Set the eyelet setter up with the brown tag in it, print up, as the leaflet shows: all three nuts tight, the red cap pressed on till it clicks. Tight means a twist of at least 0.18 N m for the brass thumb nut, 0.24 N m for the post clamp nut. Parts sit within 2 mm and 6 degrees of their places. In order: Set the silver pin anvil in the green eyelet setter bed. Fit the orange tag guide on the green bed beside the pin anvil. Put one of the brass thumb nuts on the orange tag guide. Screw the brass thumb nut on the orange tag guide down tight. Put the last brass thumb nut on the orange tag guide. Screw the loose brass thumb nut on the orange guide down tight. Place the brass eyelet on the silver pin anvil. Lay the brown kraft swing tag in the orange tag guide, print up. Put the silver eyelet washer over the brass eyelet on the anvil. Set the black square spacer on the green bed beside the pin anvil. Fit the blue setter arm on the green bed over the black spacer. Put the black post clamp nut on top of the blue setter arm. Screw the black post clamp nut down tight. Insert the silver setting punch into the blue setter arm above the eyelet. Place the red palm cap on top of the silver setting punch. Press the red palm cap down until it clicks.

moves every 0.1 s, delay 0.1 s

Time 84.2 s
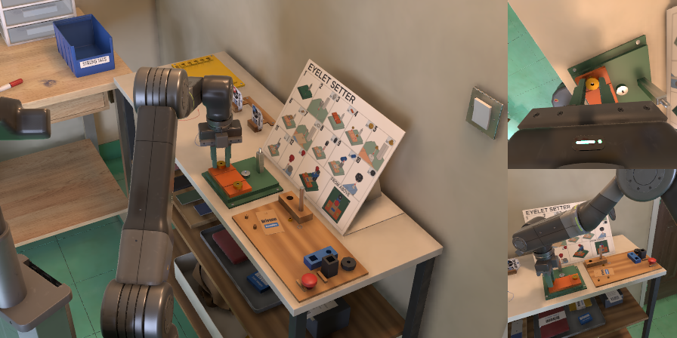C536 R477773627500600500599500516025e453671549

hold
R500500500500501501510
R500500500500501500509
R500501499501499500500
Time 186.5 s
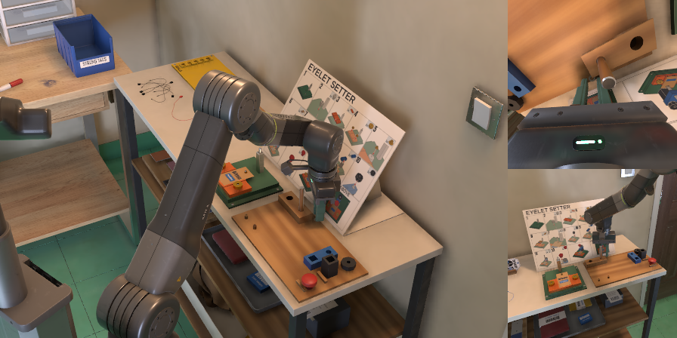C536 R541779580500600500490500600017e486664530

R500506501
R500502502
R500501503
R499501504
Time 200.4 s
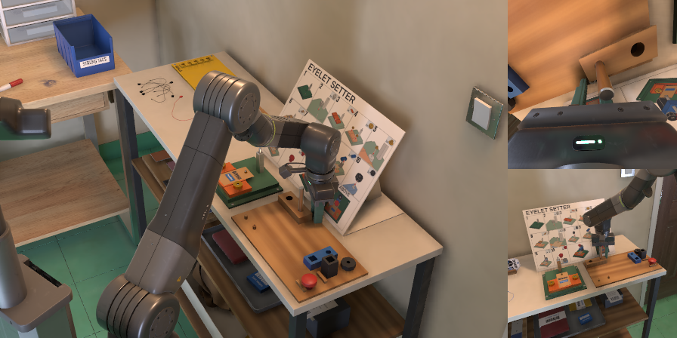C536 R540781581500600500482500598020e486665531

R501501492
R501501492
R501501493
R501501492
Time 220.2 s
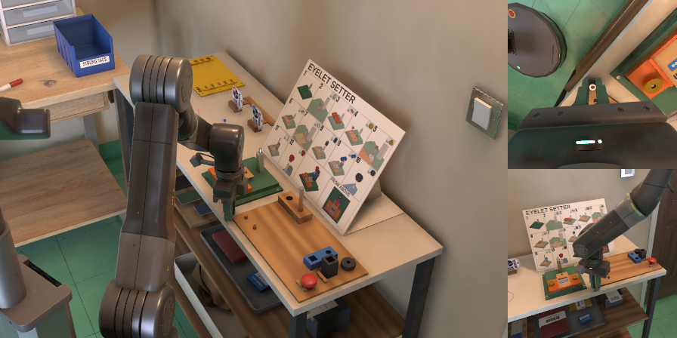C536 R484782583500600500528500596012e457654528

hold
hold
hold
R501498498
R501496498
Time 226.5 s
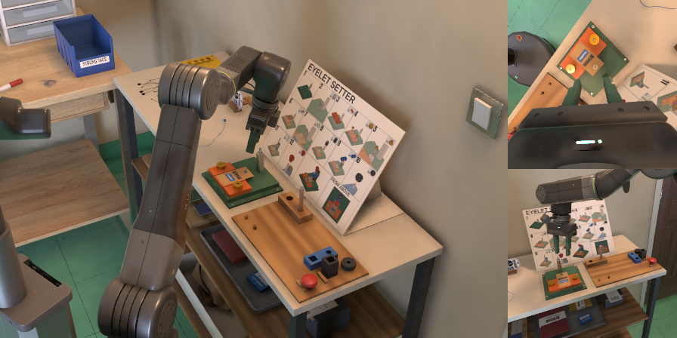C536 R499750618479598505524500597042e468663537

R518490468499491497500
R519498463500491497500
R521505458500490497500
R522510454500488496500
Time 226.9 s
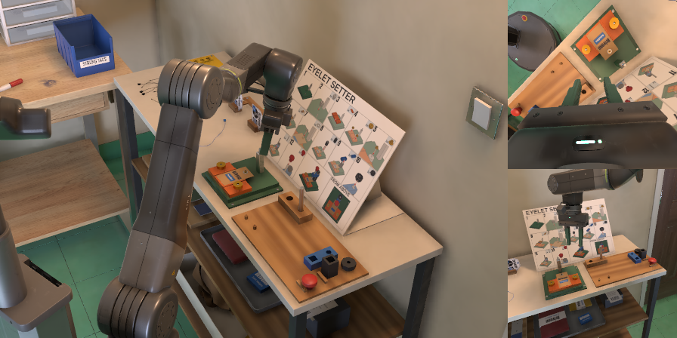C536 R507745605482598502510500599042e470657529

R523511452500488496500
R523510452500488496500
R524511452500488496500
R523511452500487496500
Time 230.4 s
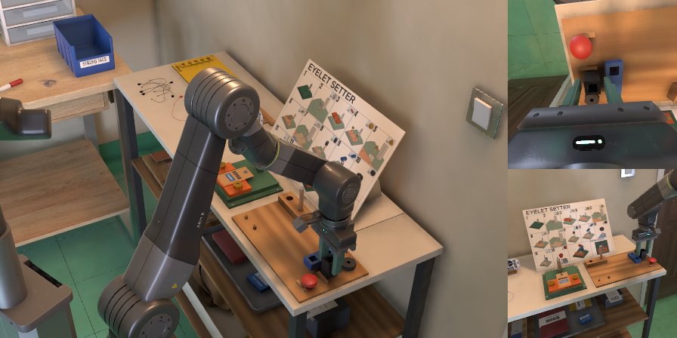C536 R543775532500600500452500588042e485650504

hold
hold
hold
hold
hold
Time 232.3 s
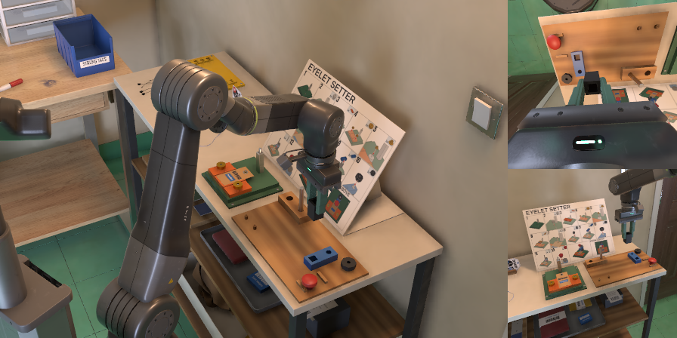C536 R534748555500600500452500588027e472645502

R479500548
R479500548
R479500548
R479500547
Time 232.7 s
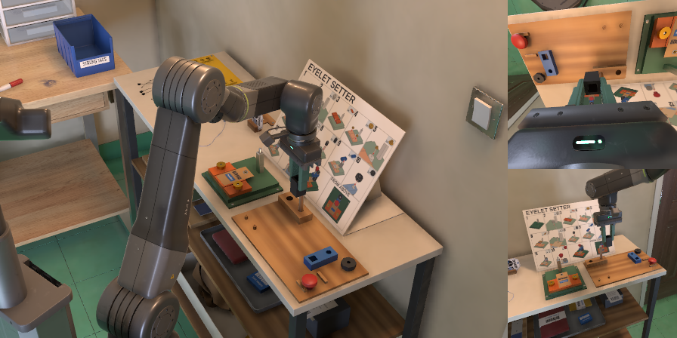C536 R525749577500600500452500588027e471648513

R479500547
R480499547
R480499547
R479500548
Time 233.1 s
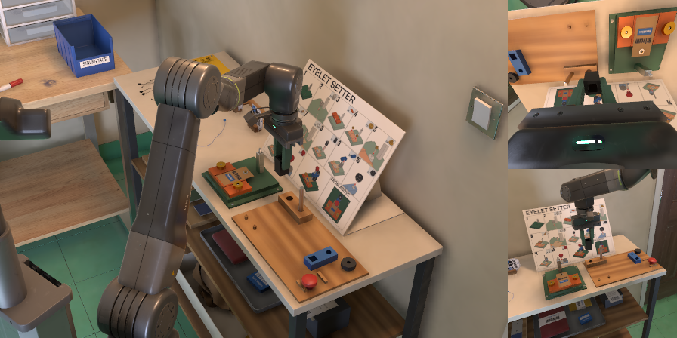C536 R516749598500600500452500588027e469654525

R479500548
R480501546
R482504542
R485507535
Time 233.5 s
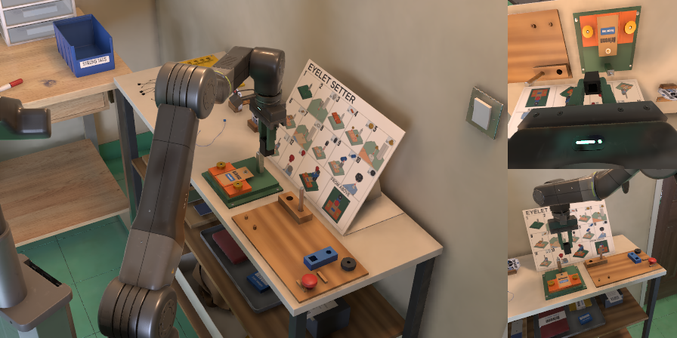C536 R507749619500600500452500588027e467663538

R491511521
R496512508
R499507501
R500502499500501500500
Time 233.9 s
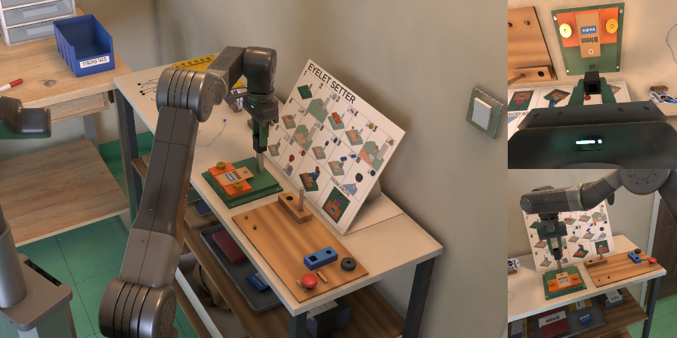C536 R504754628500600500452500588027e465671546

hold
hold
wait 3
R501498497
hold
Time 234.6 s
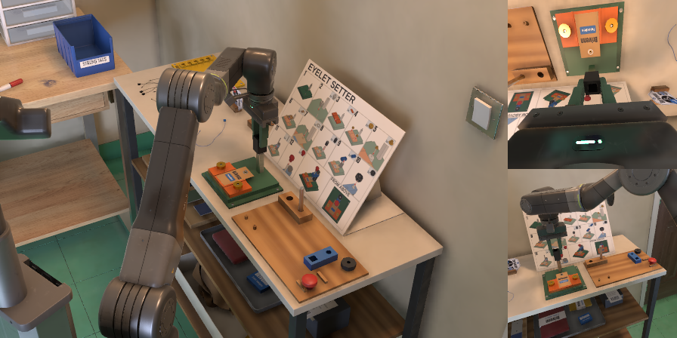C536 R504755628500600500453500588027e465671547

hold
hold
R500501499
R500502499
R500504499
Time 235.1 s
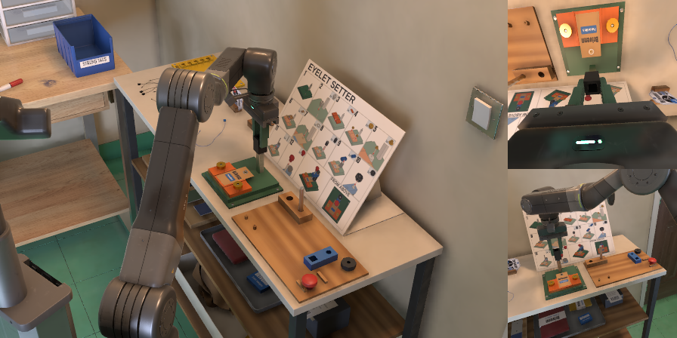C536 R504755627500600500453500588027e466671547

R500505499
R500507499
R500511499
R500518498
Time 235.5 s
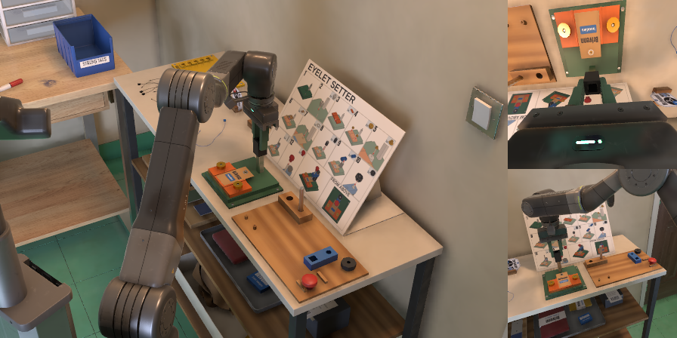C536 R504757627500600500453500588027e466672547

R500524498
R500524499
R500522499
R500515498
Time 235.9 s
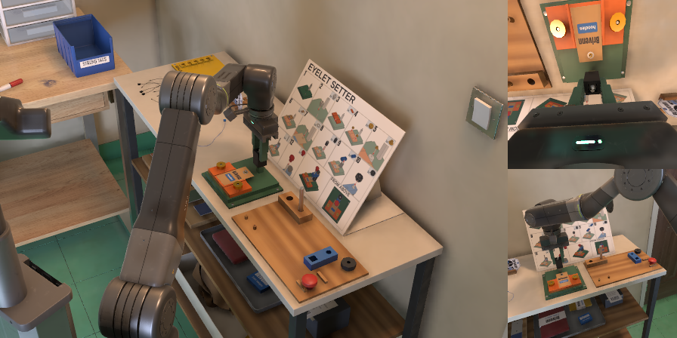C536 R504767627500600500453500588027e466674550

R500508498
R500503499
hold
hold
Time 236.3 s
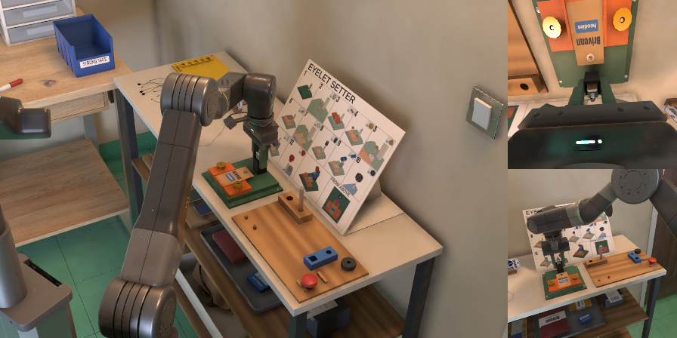C536 R504772627500600500453500588027e467676551

R500499499500500500510
R500499499500500500508
hold
hold
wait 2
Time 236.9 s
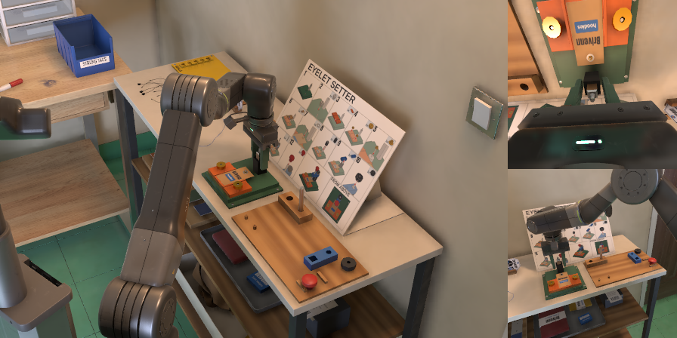C536 R504772627500600500453500588037e467676551

R500497498
R500490498
R501480499
R501471499
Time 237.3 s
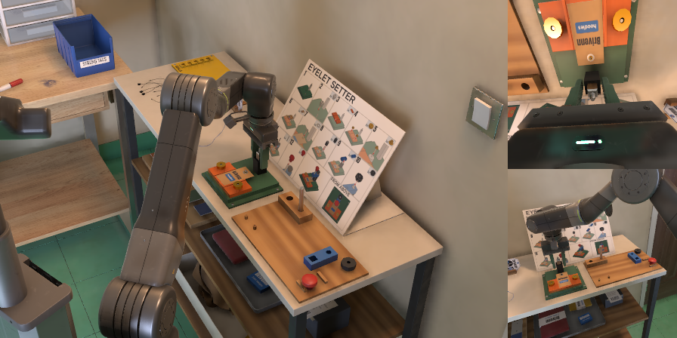C536 R504770627500600500453500588035e467675550

R501467498
R502473493
R505482486500500500511
R510492474
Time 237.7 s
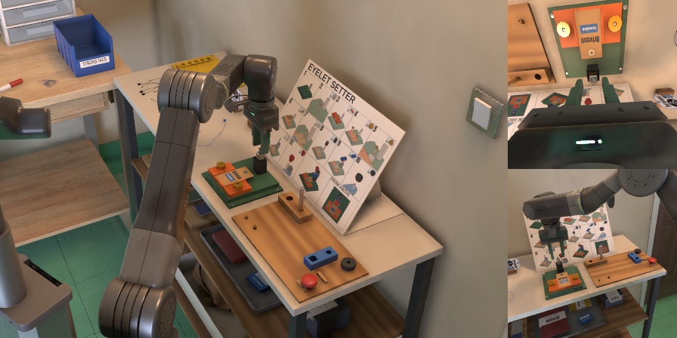C536 R504758626500600500453500588035e466671547

R515498463
R518503455500499500500
R518506452
R519507451
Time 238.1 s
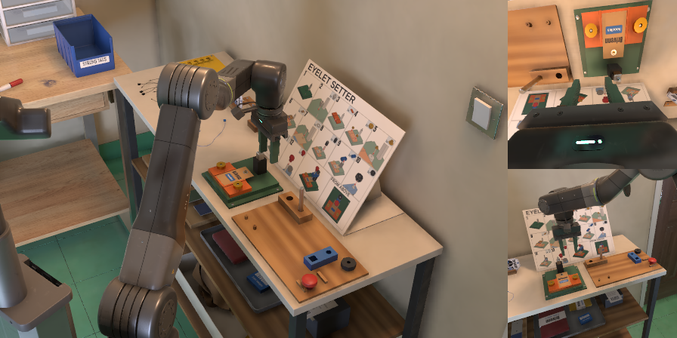C536 R510757612500600500452500588046e468663537

R519507451
R519507452500499500500
R519507452
R519507452
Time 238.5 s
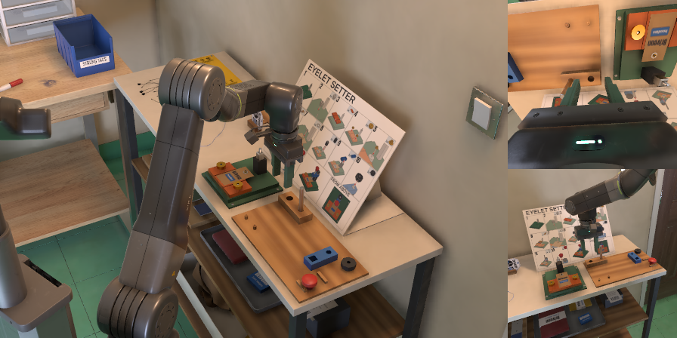C536 R519761591500600500451500587046e471656526

R518507452
R518507452
R519507452
R519507452
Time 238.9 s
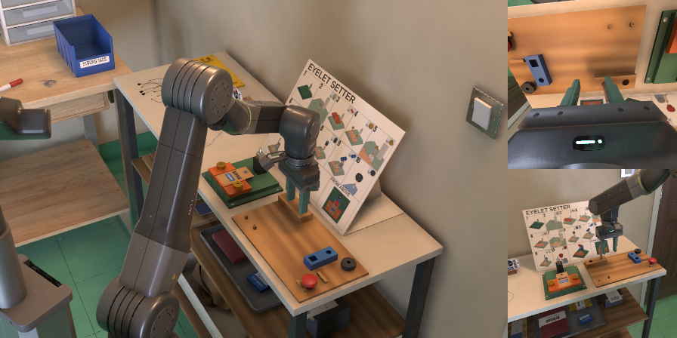C536 R527764570500600500451499587046e474651516

R518507452499499499500
R517508455
R515510461
R510511473500500500500
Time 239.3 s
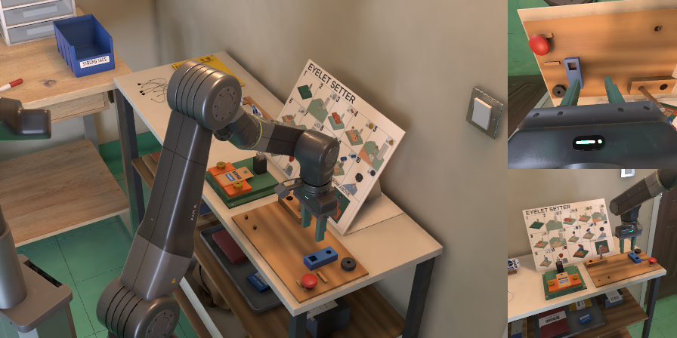C536 R535768549500600500450500587046e478649508

R505511485
R501507494
R500502498
hold
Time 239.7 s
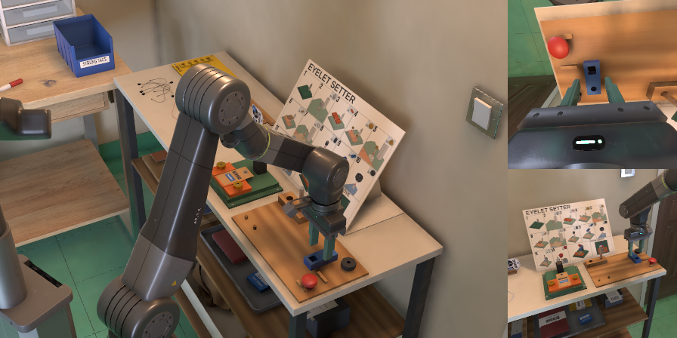C536 R539772542500600500450500587046e481649507

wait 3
R498499500
R498499501
hold
hold
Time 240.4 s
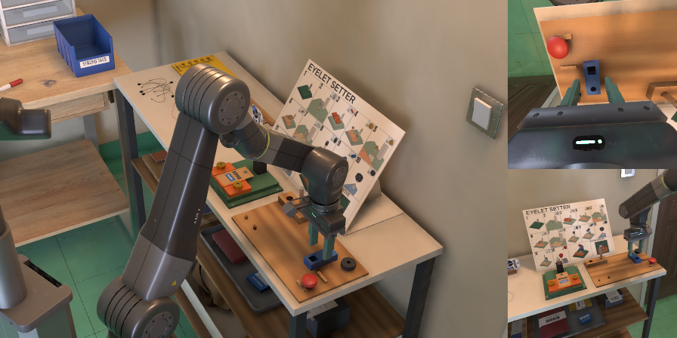C536 R538772542500600500450500587046e481649507

hold
R499505499
R499511499
R499514499
R499514499
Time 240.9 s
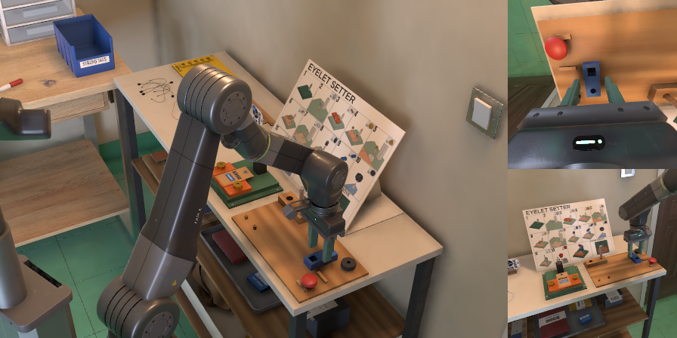C536 R538775542500600500450500587046e482650508

R499512499
R499508500
R500503500
hold
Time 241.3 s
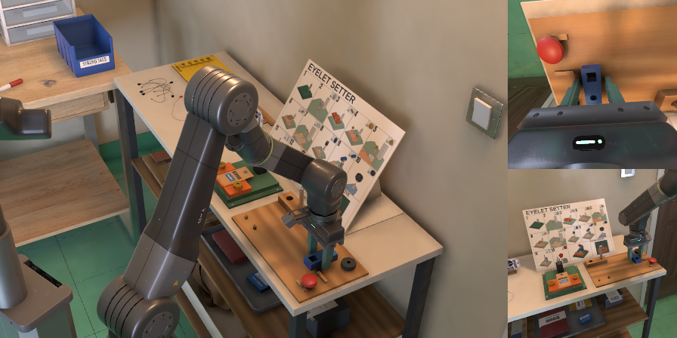C536 R538780542500600500450500587046e485652511

hold
R499499499500500500474
hold
hold
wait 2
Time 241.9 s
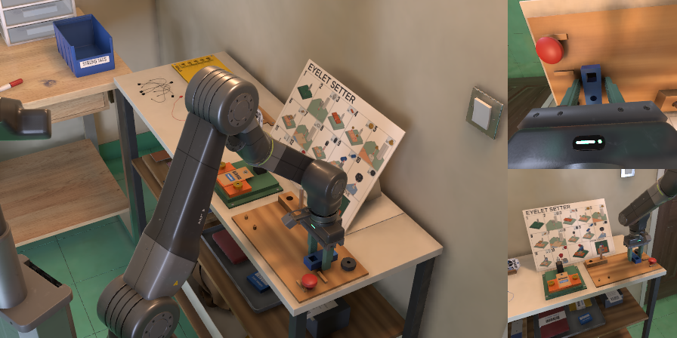C536 R538780542500600500450500587039e485652511

hold
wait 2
R499490500
R499479500
R499467500500497500500
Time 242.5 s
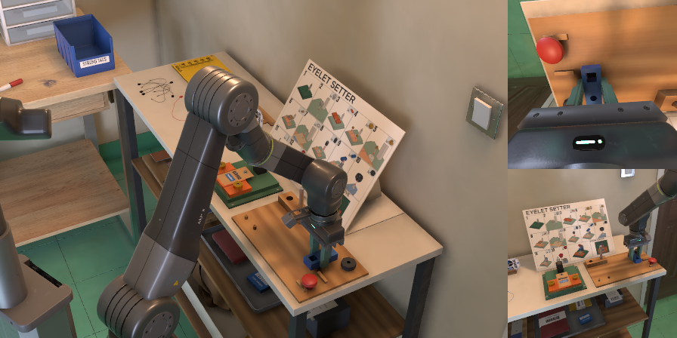C536 R538779542500600500450500587031e484652510

R498460501500493500500
R497464505500488500500
R496472507500484500500
R495480509500482500500
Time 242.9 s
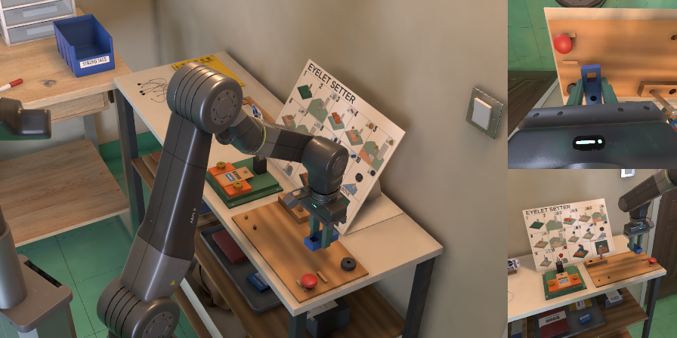C536 R538764543500600500441500581031e477647504

R495484510500482500500
R494487512500482500500
R493488514500482500500
R492491515500482500500
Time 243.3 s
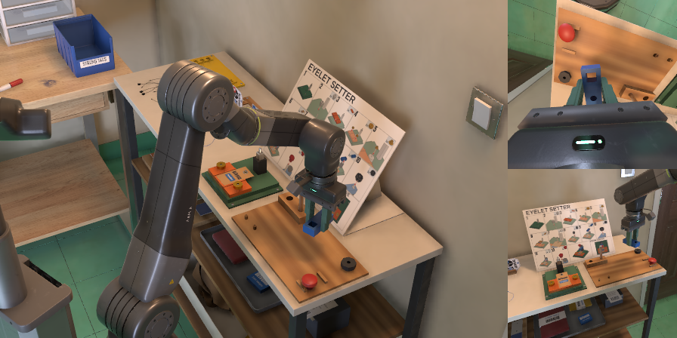C536 R536757548500600500421500562031e474645503

R492494515500482500500
R492496516500482500500
R492497516501482500500
R491498516501482500500
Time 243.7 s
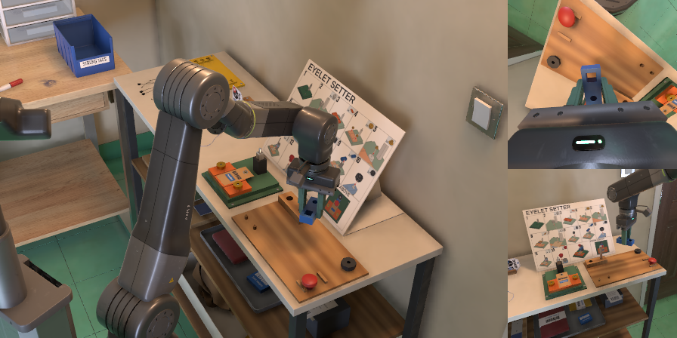C536 R532754555500600499407500538031e472646505

R491499516500482500500
R491500517500482500500
R492500516500482500500
R492499516500482500500
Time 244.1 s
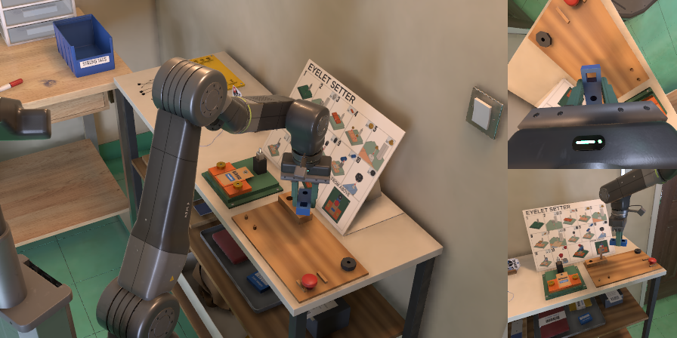C536 R529754562500600500401500511031e471647508

R492499516500482500500
R491499516501482500500
R491499516501482500500
R492499516500482500500
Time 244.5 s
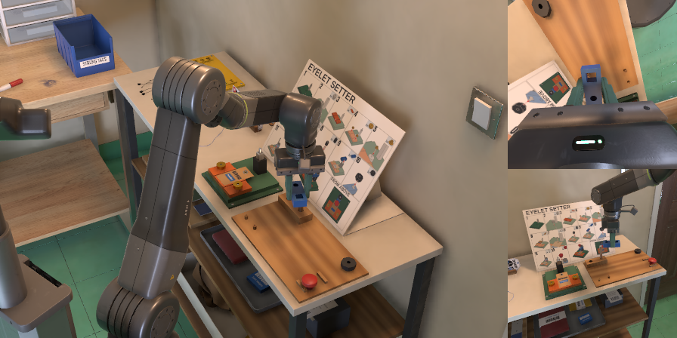C536 R525754570500600500401500483031e471648512

R492499516500482500500
R492499516500482500500
R491499516500481500500
R492499516500482500500
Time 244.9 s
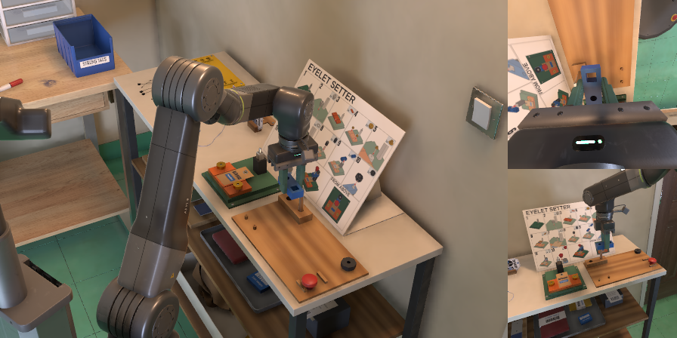C536 R522754577500600500410500456031e470650516

R492499516501482500500
R492499517501482500500
R492500516500482500500
R492500516500482500500
